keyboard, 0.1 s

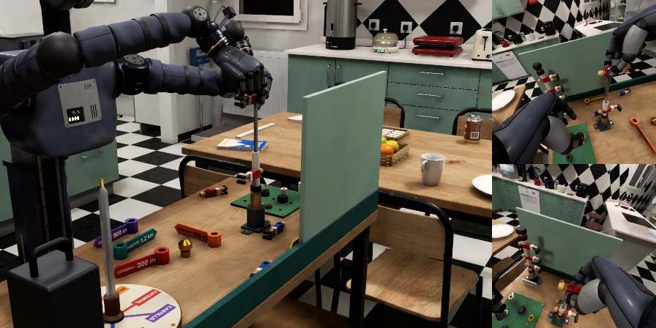R 22 260 1351, 24 92 32, 79 0 -61, 4, tips 17 33 124, 16 58 125, 7 45 62, -10 43 56, -22 41 51. L 12 309 1498, -18 91 -37, -90 0 44, 15, tips 15 -26 124, 15 -68 125, 6 -43 74, -10 -40 66, -21 -39 60. Base. Camera 600, 0 30 95, 100 0 0

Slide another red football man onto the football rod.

R> f17 x4 L> x1
